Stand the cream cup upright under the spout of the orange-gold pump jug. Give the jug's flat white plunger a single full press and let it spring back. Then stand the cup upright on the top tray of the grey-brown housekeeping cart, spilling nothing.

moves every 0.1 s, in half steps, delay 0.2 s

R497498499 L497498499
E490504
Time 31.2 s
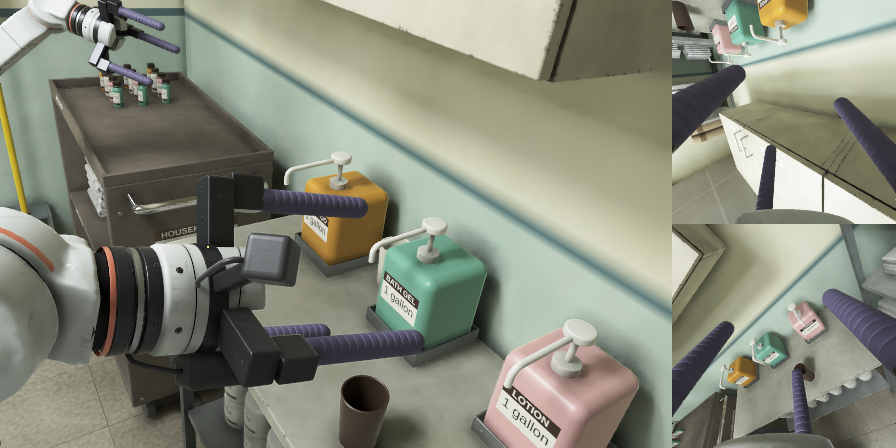C531 R514566335585524546549490414116e407617256 L419578537595522480518511598116e289624516

E465513
E435525
E415533
E415532
E438523
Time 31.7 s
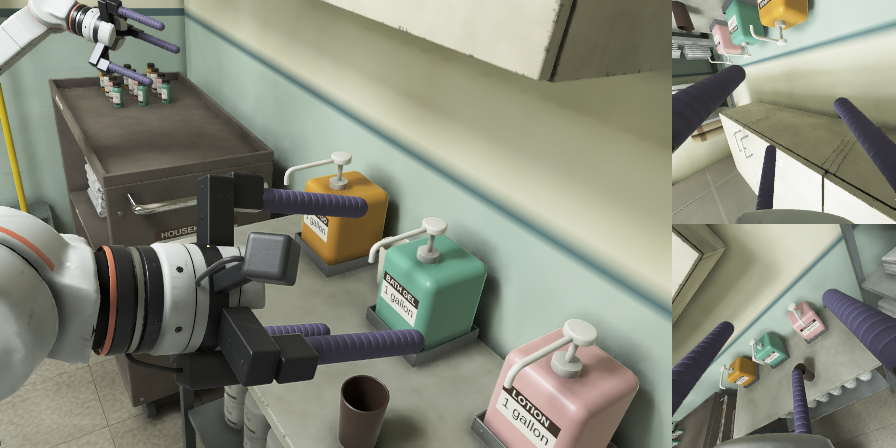C531 R514566335585524546549490414116e407617256 L419578537595523480518511598116e289624516

hold
hold
hold
hold
hold
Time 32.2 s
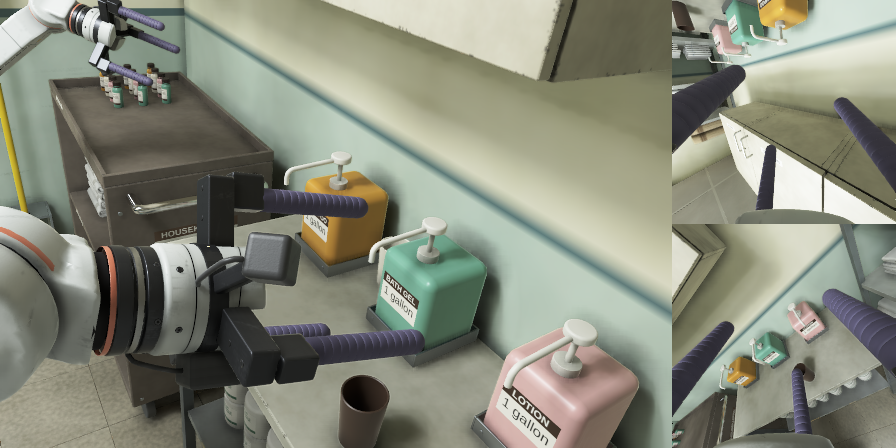C531 R514566335585524546549490414116e407617256 L419578537595523480518511598116e289624516

hold
L504500493506500500500
L515502487514502500496
L528506477524502501500
L537508471531502503492
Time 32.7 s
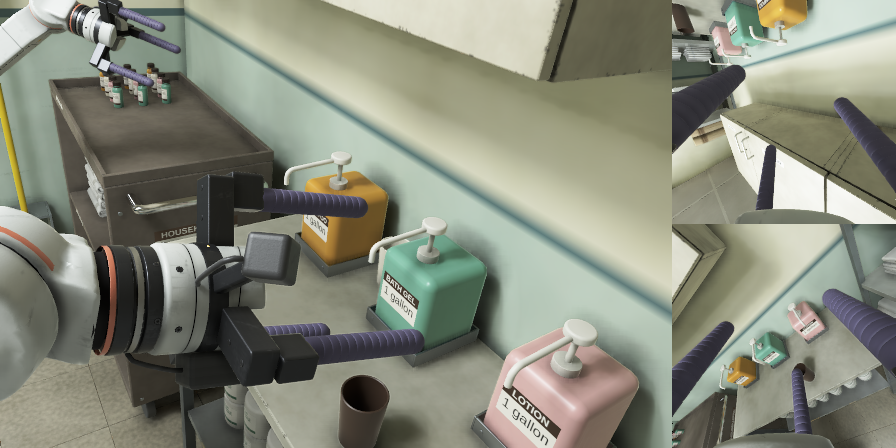C531 R513566335585524546549490414116e407617256 L420578536595523481518508598116e289624516

L542510469534504503500
L544510467535504504497
L544510467535504504500
L542510466535506504497
L544510467535506504500
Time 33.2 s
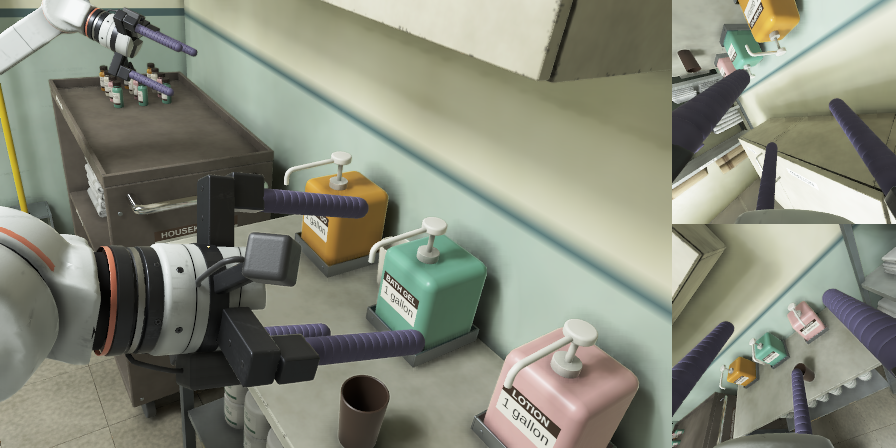C531 R514566335585524546549490414116e407617256 L432581528594531486522478595105e292618522

L544510467537506505496
L544512467537508505500
L544510467535508504500
L544510467534508505500
L542510469535508507500
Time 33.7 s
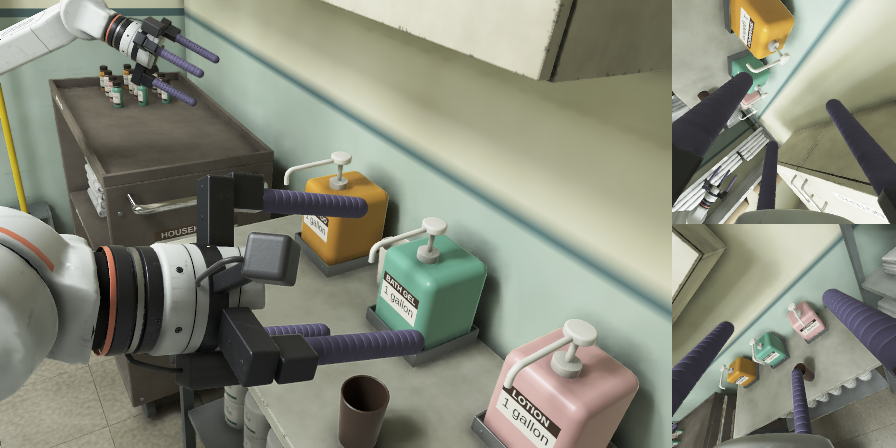C531 R514566335585524546549490414116e407617256 L445585520591540492530449581098e298606531

L544510467535510507500
L542508466534510508500
L541510467534510508500
L542510469534512508500
L544510467533512510500
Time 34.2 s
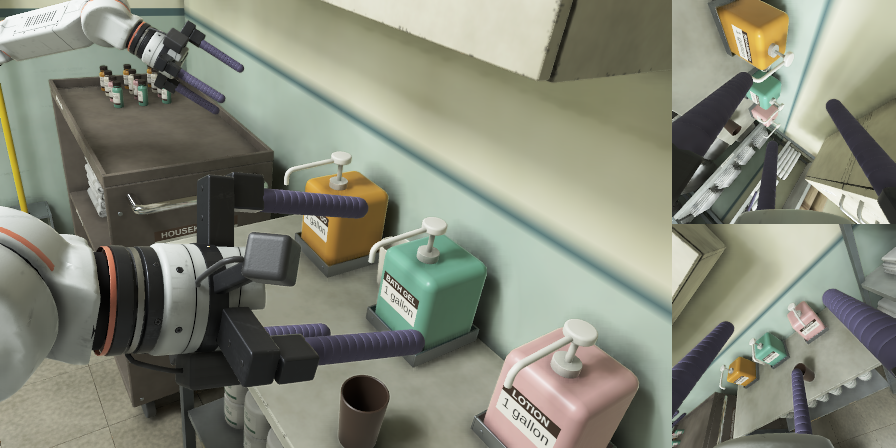C531 R514566335585524546549490414116e407617256 L457588511588548498540428556098e311590539

L544510467533512510500
L542510469533512510500
L542508469533514510500
L542508469533514510500
L541510467533514510500
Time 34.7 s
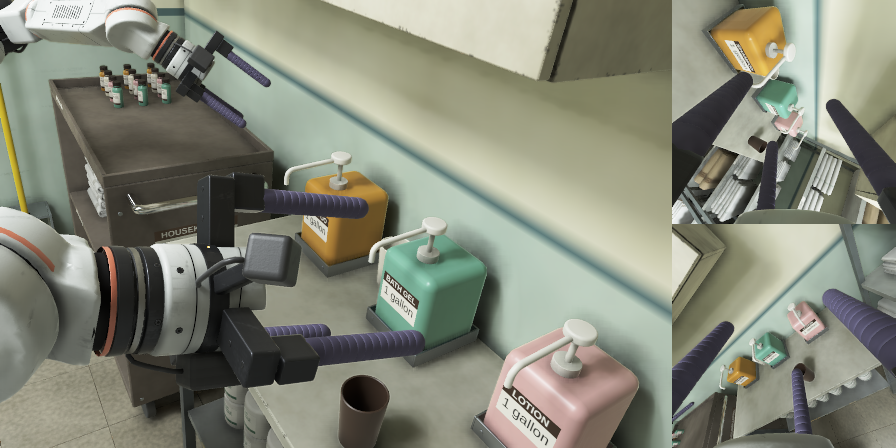C531 R514566335585524546549490414116e407617256 L470592502583556505553419526098e329573544

L544510467531516511500e576450491
L542508469530516513500e576450485
L542508469530516513500e576450480
L542508469530516513500
L541510467530516513500
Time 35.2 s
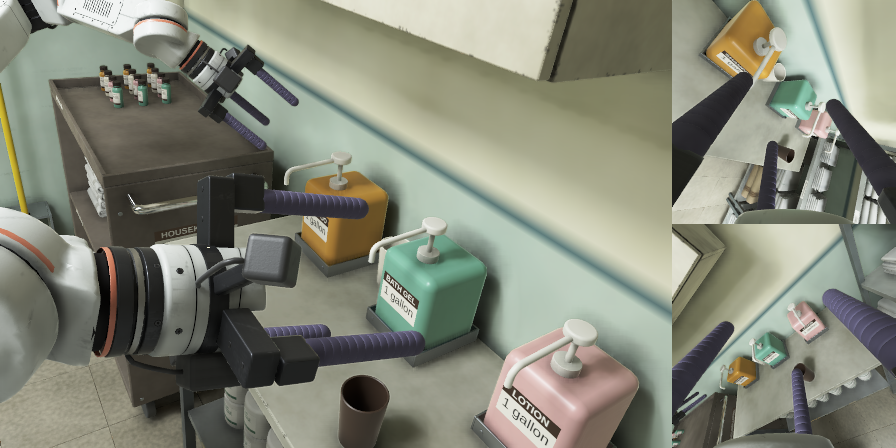C531 R514566335585524546549490414116e407617256 L483595493578562510563423493098e350558542

L541510467530518513500
L542510469528518514500
L542510471528518514500
L542514471528518514500
L542518474527518515500
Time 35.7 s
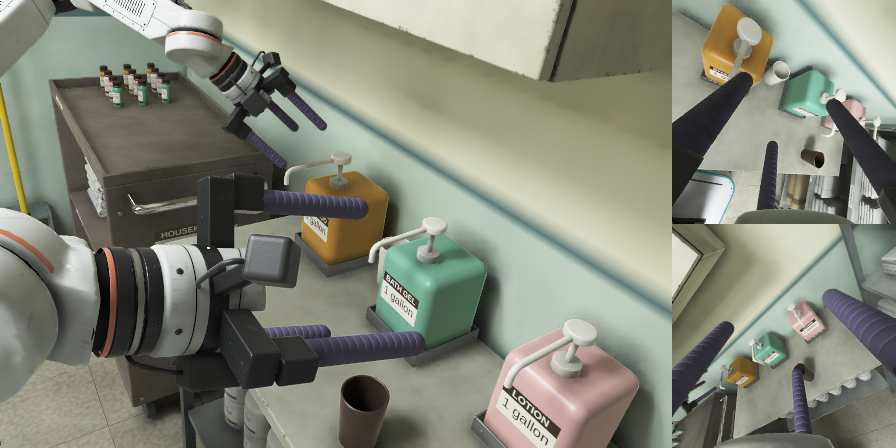C531 R514566334585524546549490414116e407617256 L496598484571568517569438462098e370545533

L542520480526520517500
L542522483524520515500
L541528487524520515500
L541532490526520517500
L541534495526522517500
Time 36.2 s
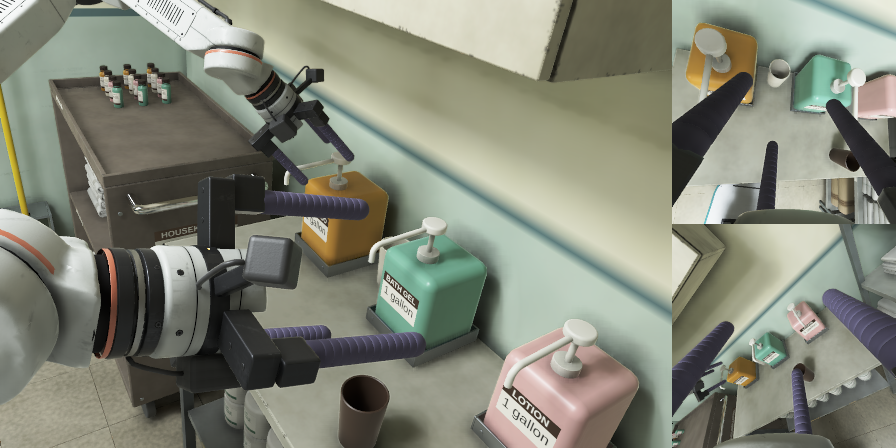C531 R514566334585524546549490414116e407617256 L508604478564574522567462436098e388537521

L540536500524522515500
L535538504523522517500
L533540507523522517500
L531542511521522518500
L528544514523522520500
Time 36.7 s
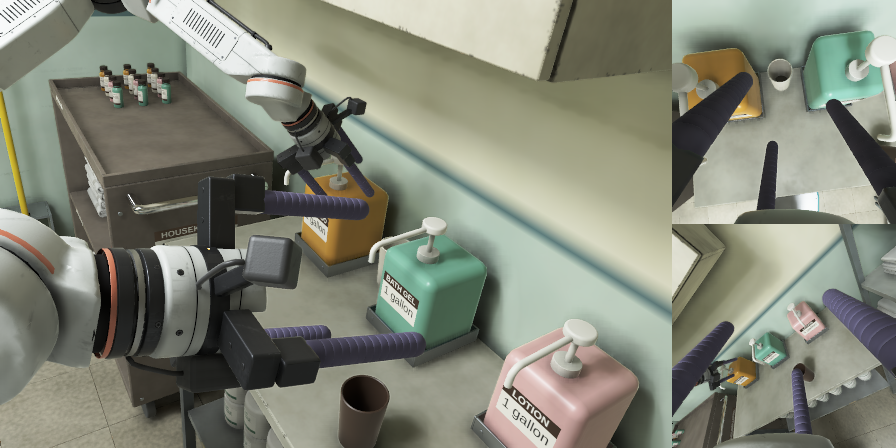C531 R514566334585524546549490414116e407617256 L520615477556578528555490417098e402538509

L526544517521522518500
L524546518520522520500
L526548522519522518500
L526548522517520517500
L526550522513516513500
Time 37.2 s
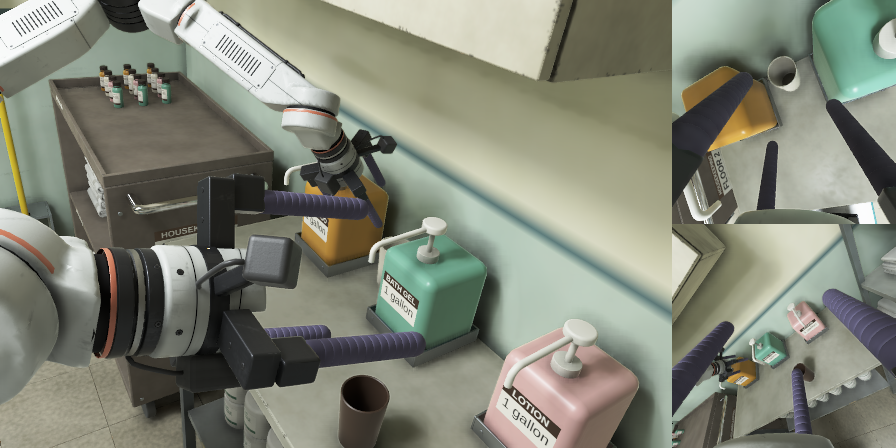C531 R514566334585524546549490414116e407617256 L529628481547582533536517408098e413543501

L527548521509510508500
L523540520504504504500
L517530514
L507514507
L500502503
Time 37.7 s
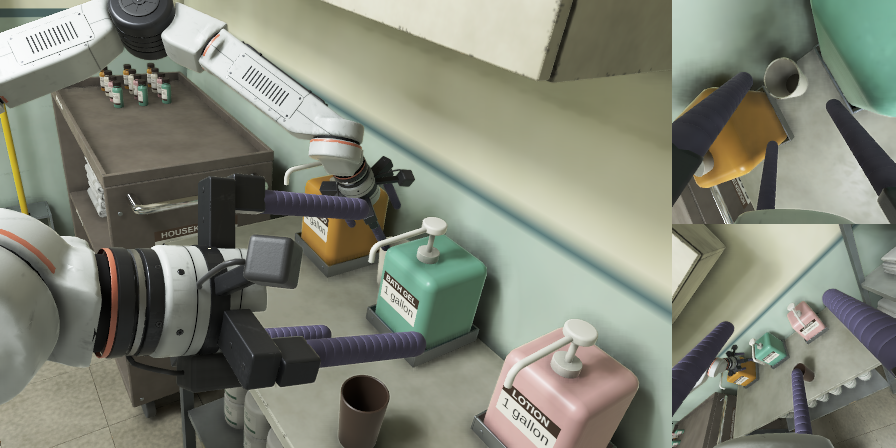C531 R514566334585524546549490414116e407617256 L536641487542583536524528407098e422553496

hold
hold
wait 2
L496496501
hold
L494496503
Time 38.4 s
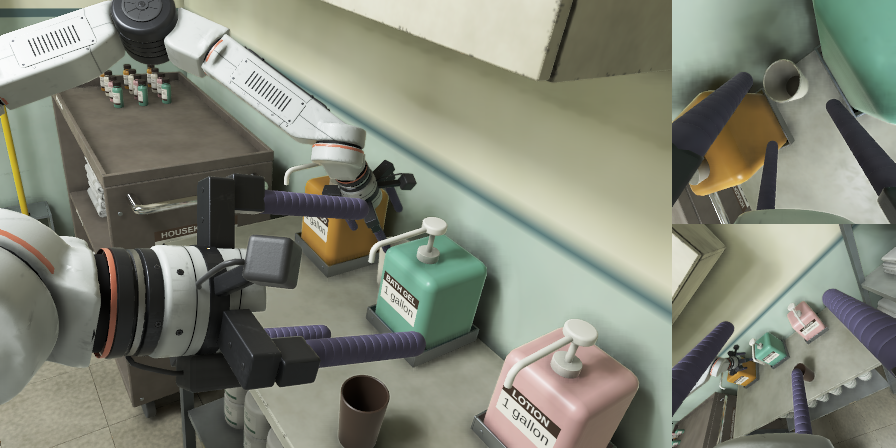C531 R514566334585524546549490414116e407617256 L537642487543583536524528407098e423555496

hold
hold
L497498500
L501504501500500500504
L507516507
L516532513500502500500
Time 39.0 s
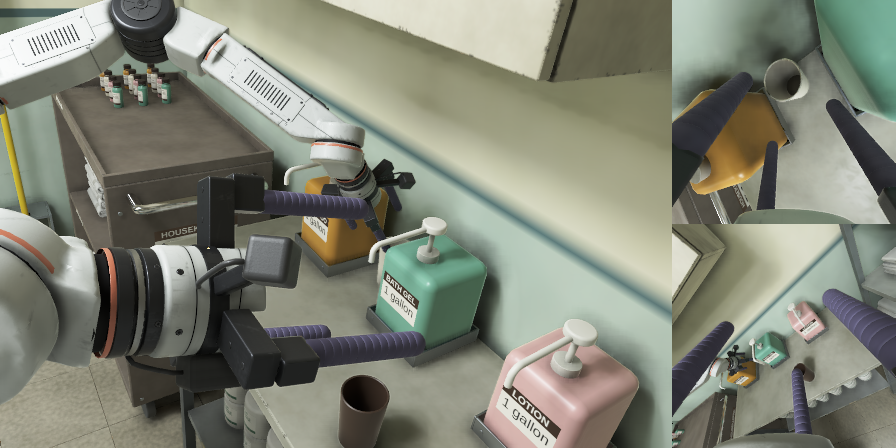C531 R514566334585524546549490414116e407617256 L537642487543583536524528407098e423554496

L524544518
L526548520
L523544520
L520538517
L516532513
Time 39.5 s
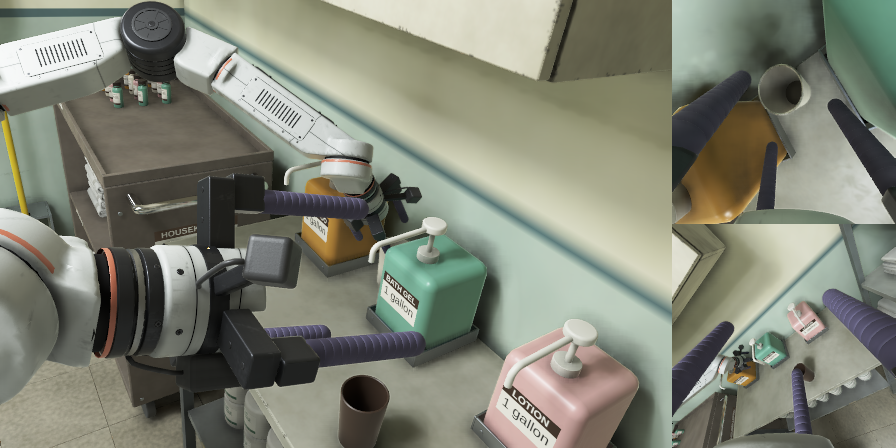C531 R514566334585524546549490414116e407617256 L542652491542583536523528407102e427563494

L514530511
L514530511
L513528513
L511522511
L506516508500500500470
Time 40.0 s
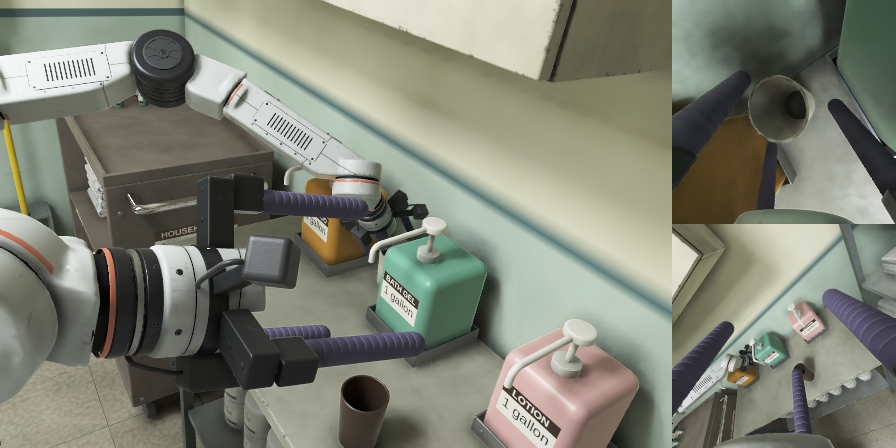C531 R514566334585524546549490414116e407617256 L548662494543583536523528407102e430573491

L501506504
L499498501
hold
hold
hold
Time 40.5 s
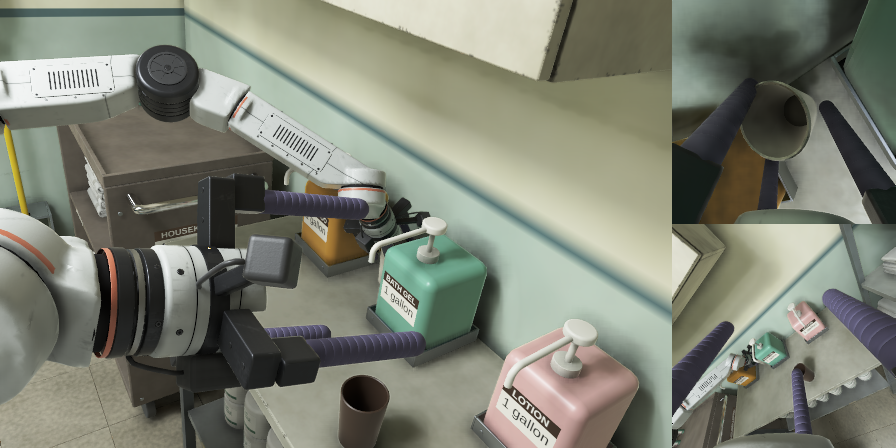C531 R514566334585524546549490414116e407617256 L550666496542583536523528407082e432578489

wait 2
L497492500
L494482500
L493476499
L493474499
L494480500
hold
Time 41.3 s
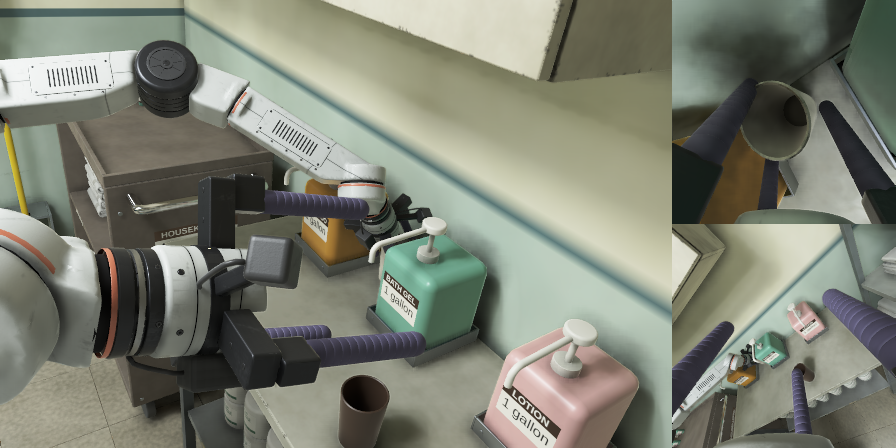C531 R514566334585524546549490414116e407617256 L550663496543583536523528407082e431576490

hold
hold
R497502520499498501497 L482494490
R497508542499498504489 L462488479
R496512569499498507500 L442484468
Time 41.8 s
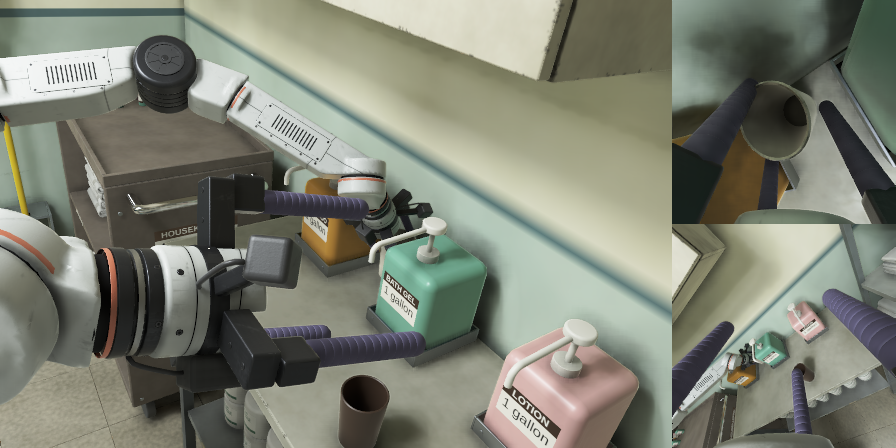C531 R514566334585524546549490414116e407617256 L550661496543583536523528407082e431574490

R496516592497496509488 L429484458
R496522603497494511500 L419488454e475454523
R499524606496492513491 L415494450e476462521
R499522609496492513500 L415498447500504500500e477462517
R498522607497494511492 L412502447500510500500
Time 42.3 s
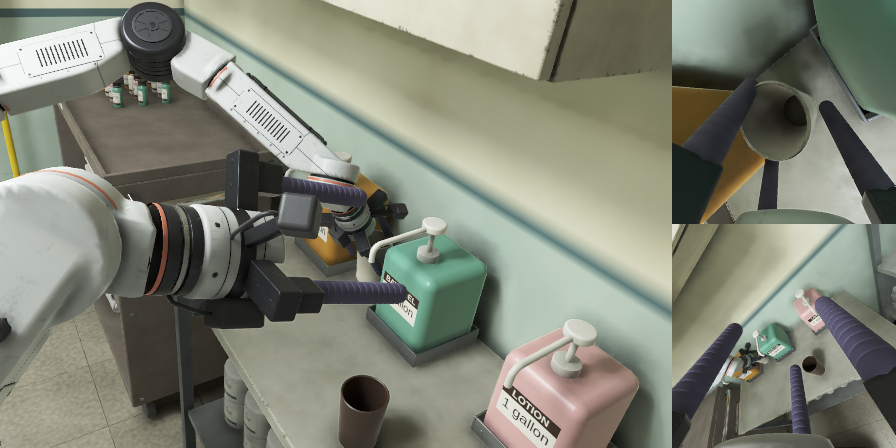C531 R514571354582532548553492416097e418605255 L534658486543583536523528407082e425561497

R496522606497494511500 L408504448499518501500
R498520605497494511492 L408506454499522501500
R498520605497494511500 L414506485500524503500
R498522602497494511492 L422508519500526503500
R498522605497494511500 L435508549499524501500
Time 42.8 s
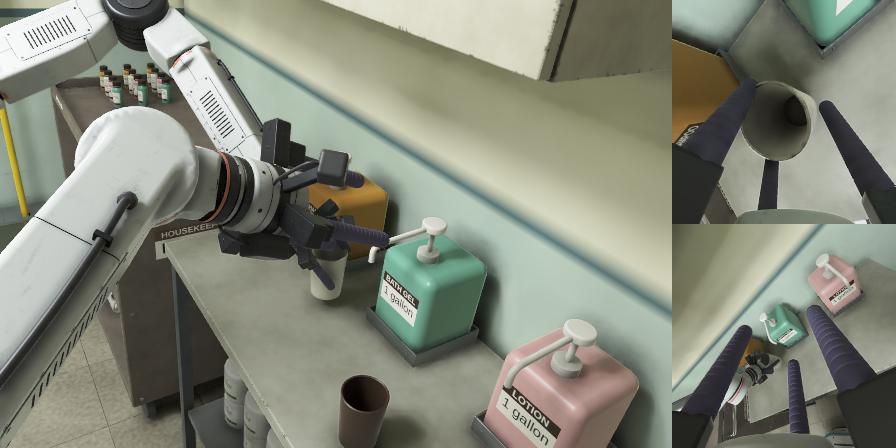C531 R515577384574543552559496419071e438580262 L510659472548583530512528405082e416550503

R498520607496494510491 L447508568500520500500
R498522607497494511500e567442586 L455506577500518500500e430510568
R498522607497492511492 L459506578500518500500
R498522607497492511500 L462508572500516500500
R498520605497494511492 L468510564500514500500
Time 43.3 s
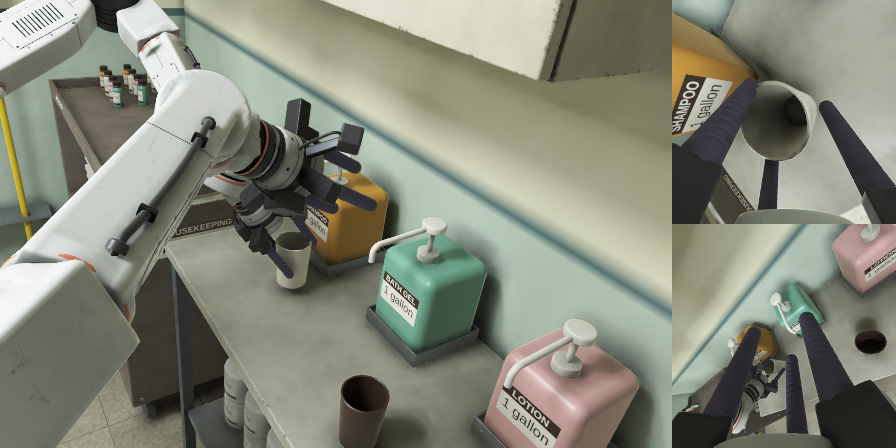C531 R515584413566552554563500422054e457558282 L494661485552583520491528404082e399548520

R498520605497494511500 L478516543500508500500
R498520605497494511492 L489518520500504500527
R502522603499494513500 L494514506
R502522603500492511491
R499520603499492510500
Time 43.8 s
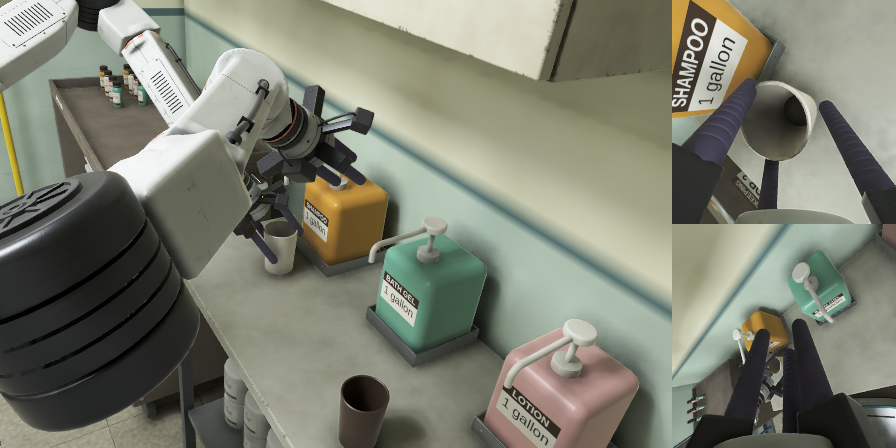C531 R515591443556561555567505426030e471548309 L487665499554583513481528406082e386551530

R499518603497494511492
R499518603497494511500
R499520603499492510495
R501520605499494510500
R502520603499494513491
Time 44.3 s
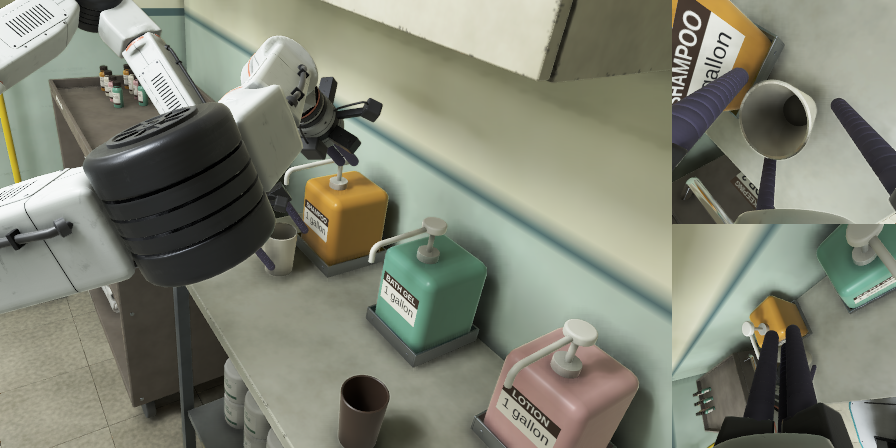C531 R516598472545569556570511430013e477548338 L487666499554583514481528406109e386552530

R502522600499494510500 L494490497
R503522599500496506500 L487480496
R503522596 L482470493e482490504
R503522588 L477466492
R503516568501500499500 L480470492
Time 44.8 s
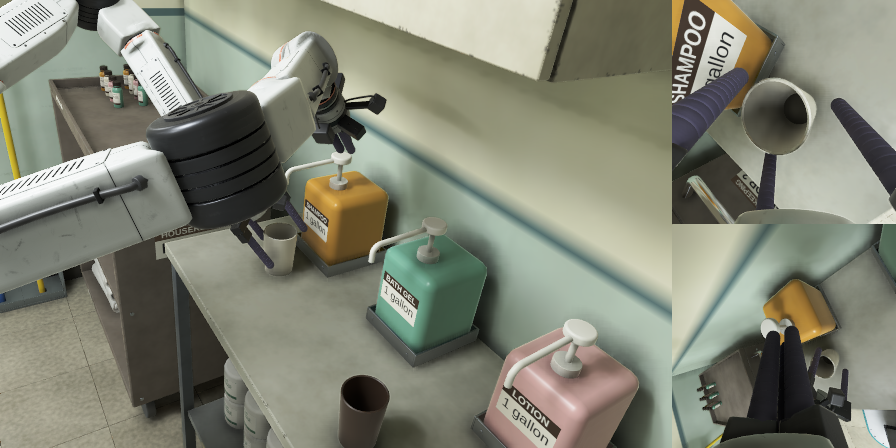C531 R516606502535575557573517433009e477555368 L486664499554583514481528406109e385550530

R505508544 L484476493
R504502518 L491484494
R504498501
hold
hold
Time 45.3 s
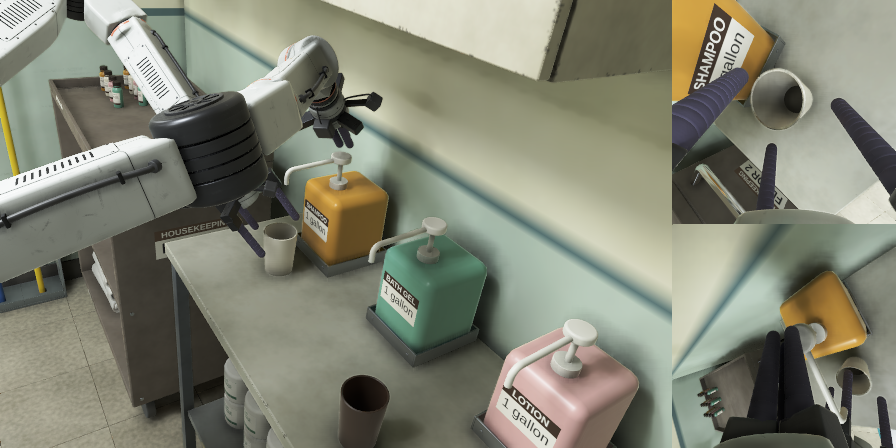C531 R516610519535575557573517434009e471562387 L482658498554583513481528406109e379547531

hold
hold
R499496496
R497494494 L500496494
hold
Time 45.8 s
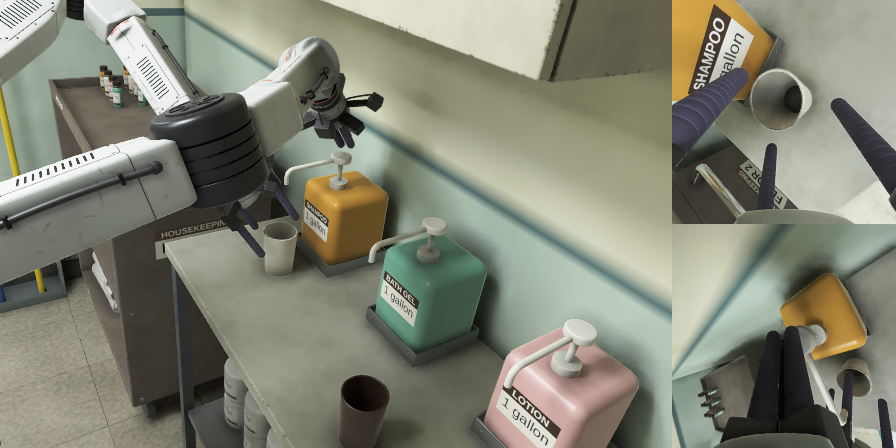C531 R517610519535574557573517434009e471562387 L482658498554583514481528406109e379547531

R497496494
hold
R499496496
hold
hold
hold
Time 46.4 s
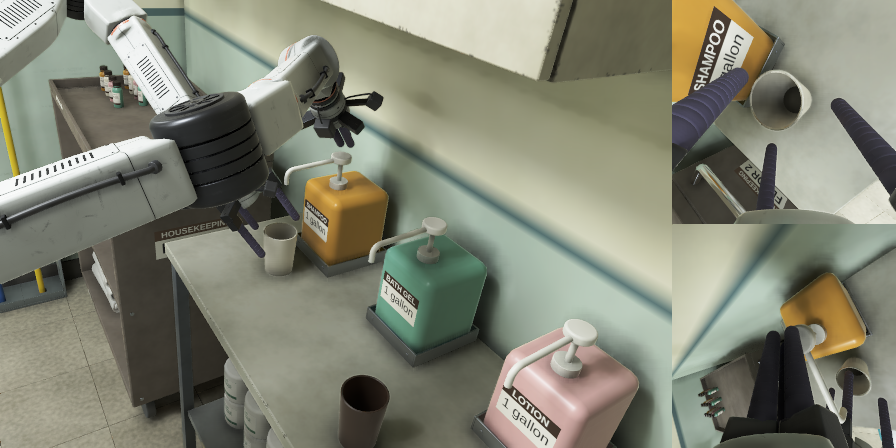C531 R517610519535574557573517434009e471562386 L482658498554583514481528406109e379546530

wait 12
R499510496
R499524496
R499532496
R500532497
R499532496
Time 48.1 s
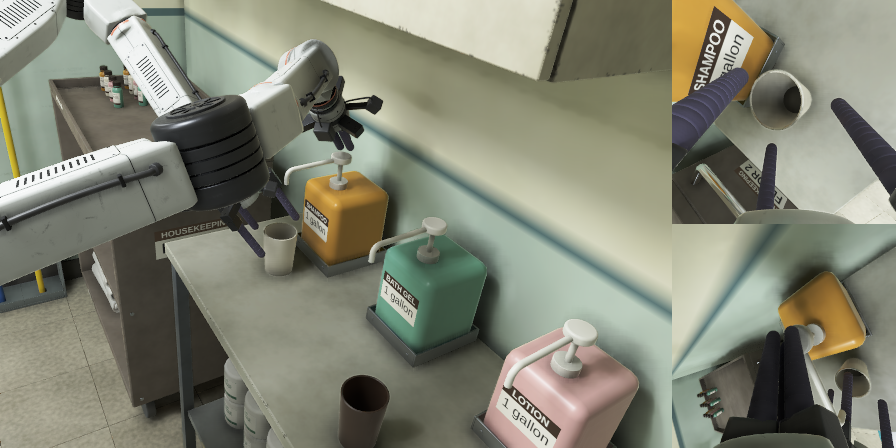C531 R517613519535574557573517434009e472563386 L482658498554583514481528406109e379546530

R500546497
R500554497
R500560497
R500566497
R500570497
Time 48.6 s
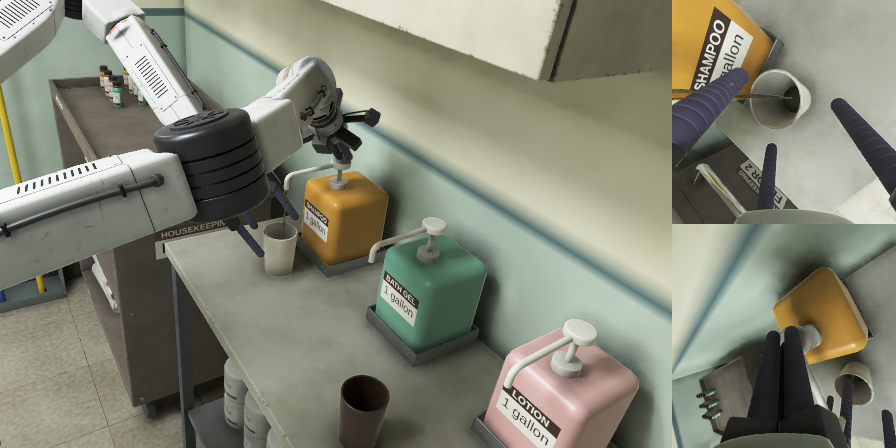C531 R517618519535573559573518434009e473566385 L481657498554583514481528406109e380546531

R500574497
R500576497
R500572497
R500574497
hold
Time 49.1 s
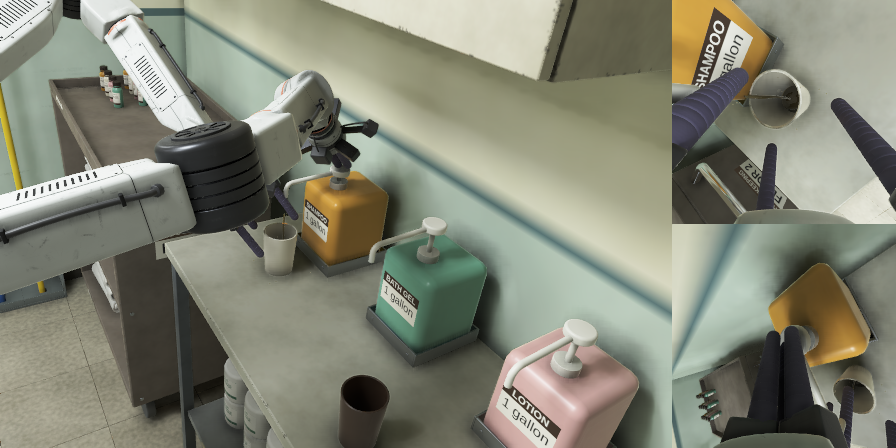C531 R517622519536571561573519435008e474569385 L481657497554583514481528406109e380547530

hold
hold
hold
R500558497
R500538497
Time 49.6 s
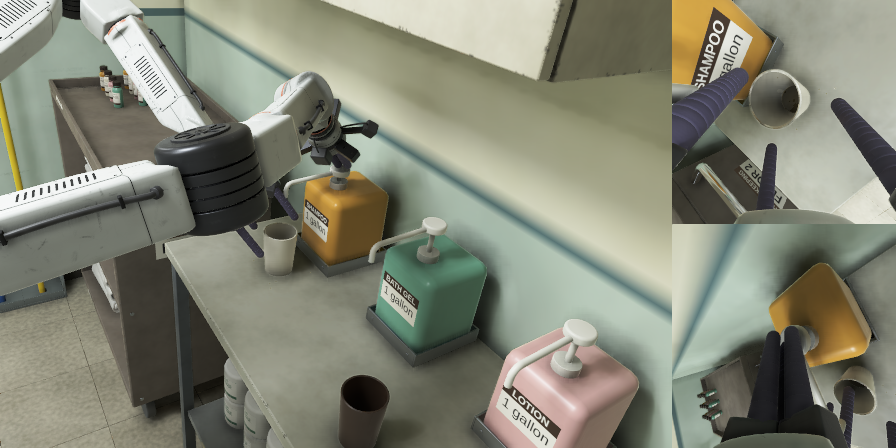C531 R517622519536571561573519435008e474569385 L481657497554583514481528406109e380547530

R500508497
R500476497
R500458497
R499446493497500500517
R496440473
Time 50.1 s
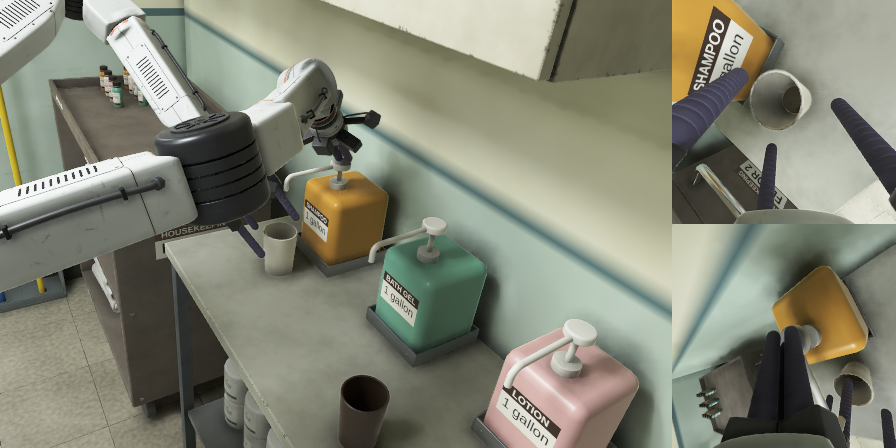C531 R517617519534573559573518434008e473566385 L482658498554583514481528406109e380547530

R490432445501500499540
R484450419500500500540
R482468407500500500540
R487480408500500500540
R488484418499500501540
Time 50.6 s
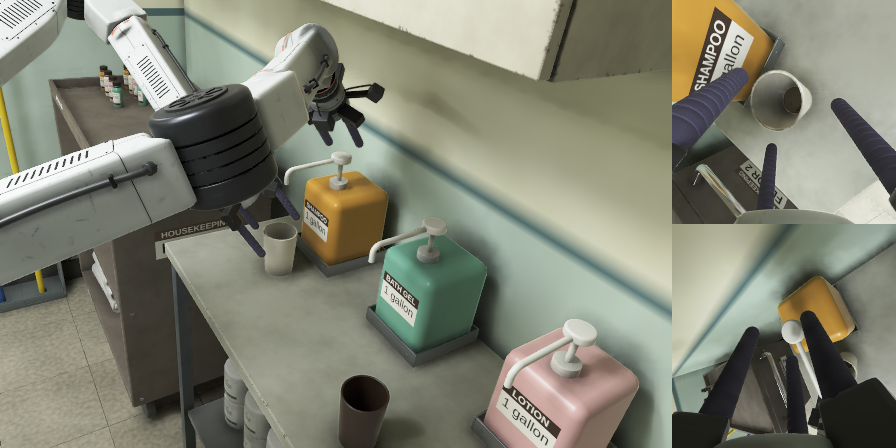C531 R515603509535574558573517434060e475556375 L482657498554583513481528406109e379546530

R490490439
R490492459
R494496477 L499500499
hold
hold
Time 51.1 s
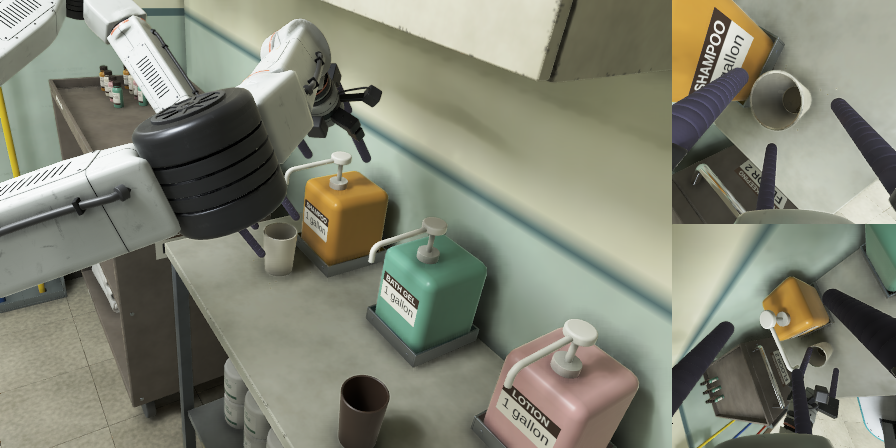C531 R512599490535574558573517434116e478551355 L482658498554583514481528406109e379546531

hold
hold
hold
L504508499
L511518500
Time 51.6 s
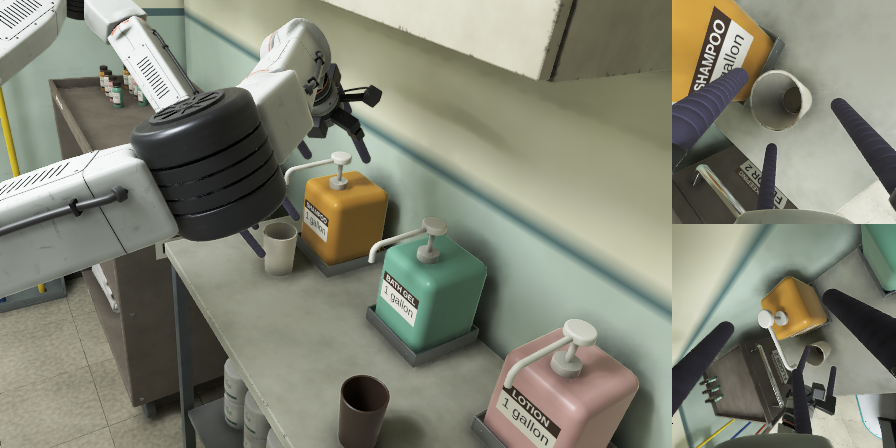C531 R512599489534575557573517434116e478551355 L482658498554583513481528406109e379546531

L518526501
L521528504
L518524501
L513518501501502499461
L506510500
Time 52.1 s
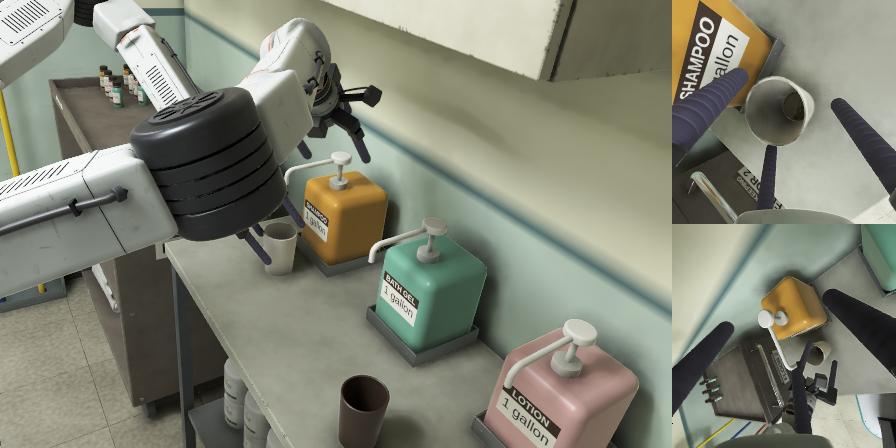C531 R512599489534575557573517434116e478551355 L486663499554583514481528406109e384550530

L503500500
hold
hold
hold
hold
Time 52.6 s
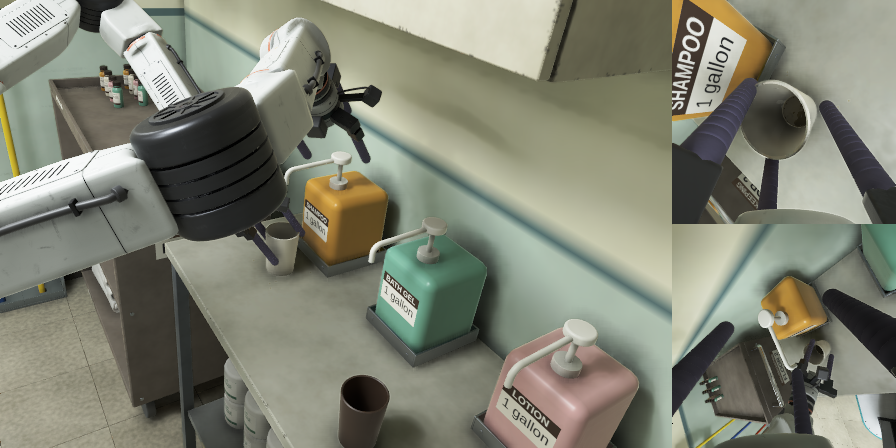C531 R512598489534574557573517434116e478551355 L488666499554583513480528406082e387551529

hold
L497496497
L493488493
L487478490e490494501
L483476489
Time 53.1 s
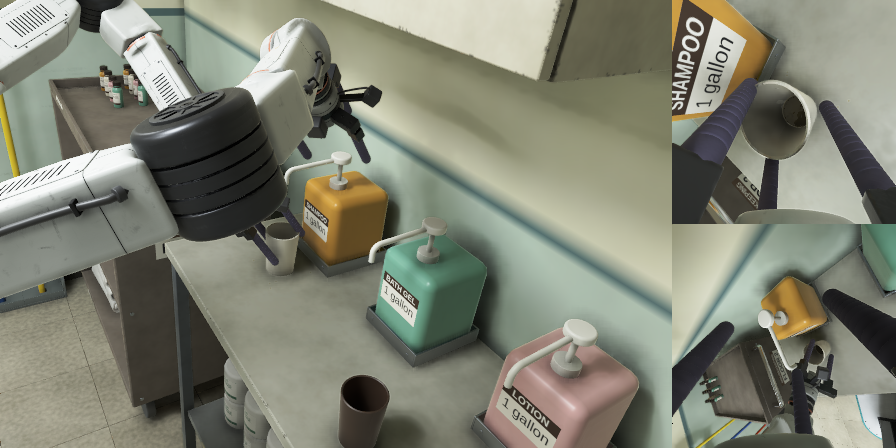C531 R512599489534574557573517434116e478551355 L488666499554583513480528406082e387551529

L482480487
L489488492
hold
hold
hold
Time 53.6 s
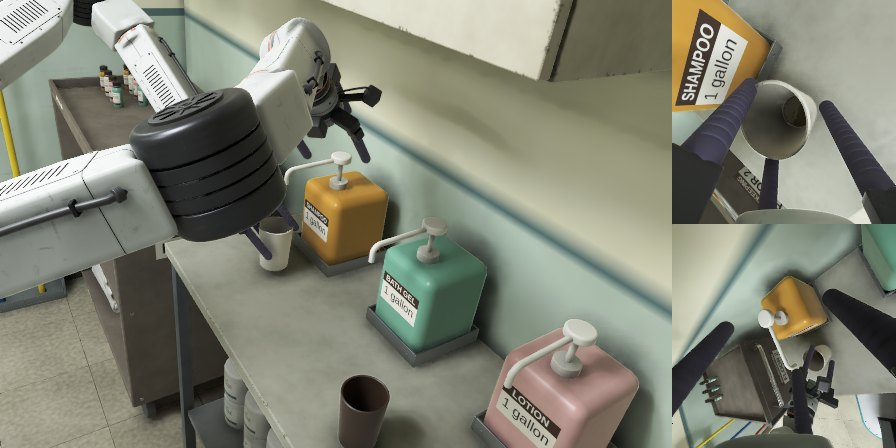C531 R512598489534574557573517434116e478551355 L485661497555583514480528406082e383549530

hold
Le511492491
Le520474477
L499496496e525462466
Le527458459
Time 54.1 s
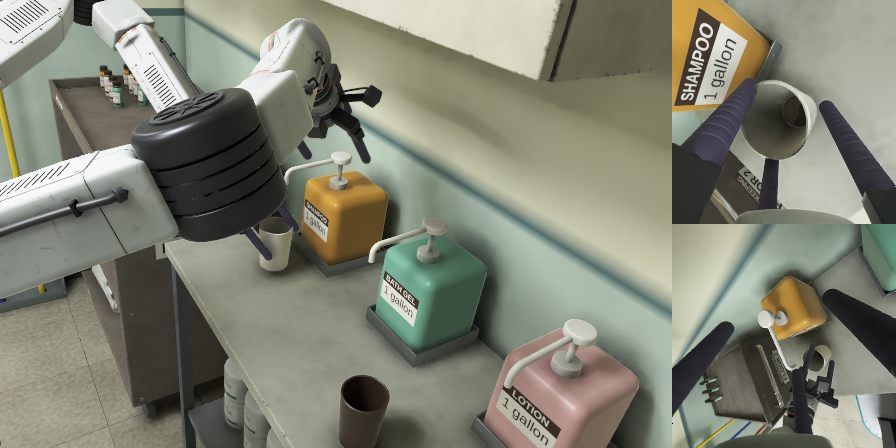C531 R512599489534574557573517434116e478551355 L485662497554583514480528406082e384548529

Le529460456
Le528462455
Le528466455
Le528468452
Le528470452
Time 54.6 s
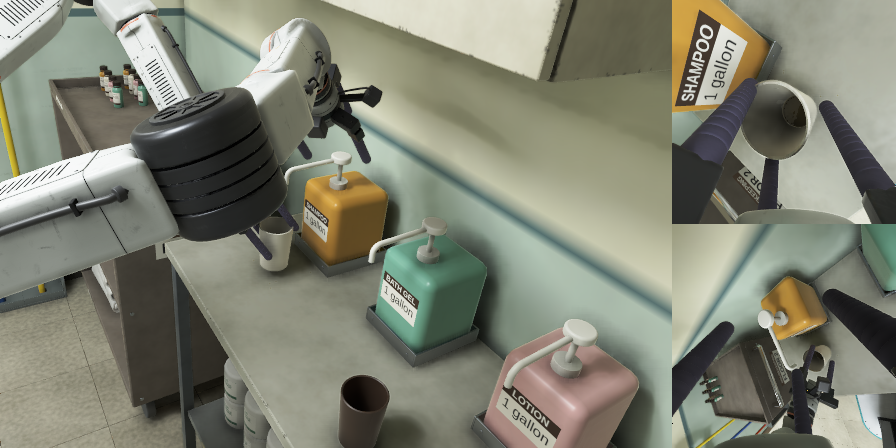C531 R512599489534574557573517434116e478551355 L485661497554583513480528406082e390537519

Le527474453
Le527478456
Le525482457
Le522484457
Le522486457
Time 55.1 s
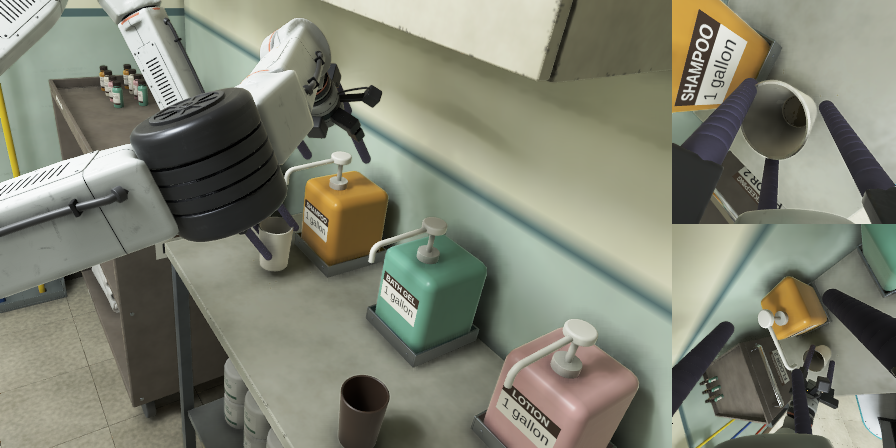C531 R512599489534574557573517434116e478551355 L485661497554583513480528406082e395528507

Le522488460
Le521490465
Le520494466
Le518496467
Le515496470
